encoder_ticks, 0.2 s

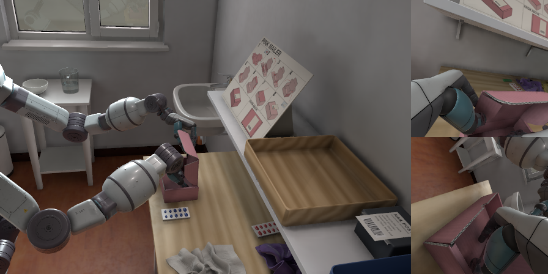R joints 87 34 -48 83 77 -66 -81, 892 -137 806, 55 -1 -83, -18 98 -13, 24, tips 21 27 153, 22 88 154, 9 54 93. L joints 78 14 -24 84 47 -65 44, 926 -16 907, 2 -74 -67, -100 -3 -1, 0, tips 22 -44 152, 24 -70 154, 9 -55 78. Torso joints 348. Base. Camera 652 -1282 1746, 23 83 -51, 97 -22 8
3038,2437,1503,2993,2919,1294,1125,24,21,27,153,22,88,154,9,54,93,2931,2203,1779,3007,2583,1308,2551,0,22,-44,152,24,-70,154,9,-55,78,348,0,0,2048

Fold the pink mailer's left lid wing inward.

3038,2429,1491,2978,2905,1293,1124,31,21,28,153,21,103,156,9,54,92,2931,2221,1792,3009,2606,1300,2538,0,22,-45,152,24,-70,153,9,-56,78,347,0,0,2048
